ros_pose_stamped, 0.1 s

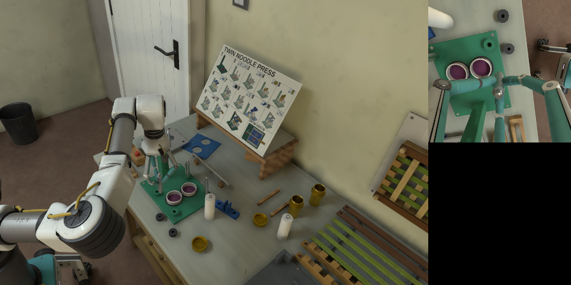R 601 -125 146, 0 1 -100, -90 44 0, 12, tips 0 -13 199, 9 5 199, -12 7 199. Base. Camera 441 -853 929, 34 69 -64, 91 -41 4
pose: {position: {x: 0.6012, y: -0.1253, z: 0.1456}, orientation: {x: -0.527, y: 0.850, z: 0.004, w: 0.003}}
gripper: {position: 0.0121}
thumb: {thumb_x: 0.0000, thumb_y: -0.0128, thumb_z: 0.1986}
index: {index_x: 0.0090, index_y: 0.0054, index_z: 0.1990}
middle: {middle_x: -0.0122, middle_y: 0.0069, middle_z: 0.1988}
base: {forward: 0.0000, left: 0.0000, turn_left: 0.000}

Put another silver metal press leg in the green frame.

pose: {position: {x: 0.6284, y: -0.1731, z: 0.1197}, orientation: {x: -0.527, y: 0.850, z: 0.000, w: 0.003}}
gripper: {position: 0.0001}
thumb: {thumb_x: 0.0000, thumb_y: 0.0012, thumb_z: 0.1941}
index: {index_x: -0.0101, index_y: -0.0052, index_z: 0.1906}
middle: {middle_x: 0.0068, middle_y: -0.0050, middle_z: 0.1908}
base: {forward: 0.0001, left: 0.0000, turn_left: 0.000}
